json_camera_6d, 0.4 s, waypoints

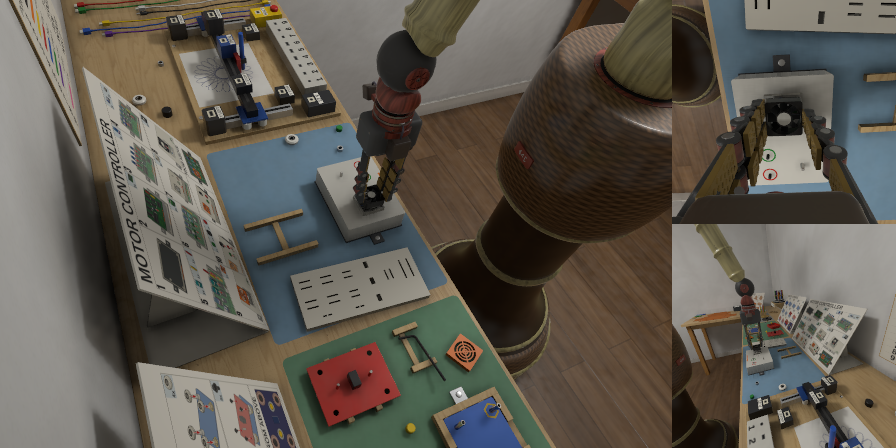R 70 -65 871, -10 58 81, -92 26 -30, 38. Base. Camera 755, 10 -58 -81
{"arm": {"position": [0.070, -0.065, 0.871], "rotation": [0.384, 0.771, -0.508, -0.918, 0.259, -0.301], "gripper": 0.038}, "base": [0.000, 0.000, 0.000]}

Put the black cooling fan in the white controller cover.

{"arm": {"position": [0.069, -0.064, 0.875], "rotation": [0.392, 0.770, -0.504, -0.914, 0.266, -0.305], "gripper": 0.030}, "base": [0.000, 0.000, 0.000]}
